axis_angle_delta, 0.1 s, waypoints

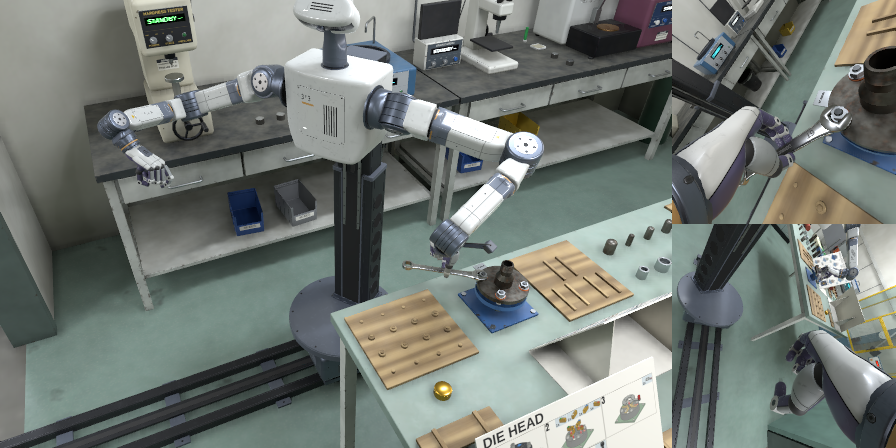R 439 -421 993, 24 9 -97, -36 93 0, 22, tips 16 21 107, 17 72 108, 7 44 74, -10 40 66, -22 39 60. L 228 471 906, 0 0 -100, 94 33 0, 15, tips 15 -33 124, 23 -62 125, 6 -62 125, -10 -43 56, -22 -42 51. Base. Camera 1307 775 1906, -67 -41 -61, -52 85 -1

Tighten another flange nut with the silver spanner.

right position: 0.0 0.0 0.0; rotation: 0.12 0.62 -0.77 0.4; gripper: 2.3; thumb: 0.0 0.0 0.1; index: 0.0 0.1 0.0; middle: 0.0 0.0 0.0; ring: 0.0 0.0 0.0; little: 0.0 0.0 0.0
left position: -0.1 -0.2 -0.1; rotation: 0.06 0.34 -0.94 0.3; gripper: 0.0; thumb: 0.2 -2.1 -0.8; index: -0.1 1.0 -0.3; middle: -0.1 1.0 -0.4; ring: 0.0 0.0 0.0; little: 0.0 0.0 0.1
base: 0.0 0.0 0.0
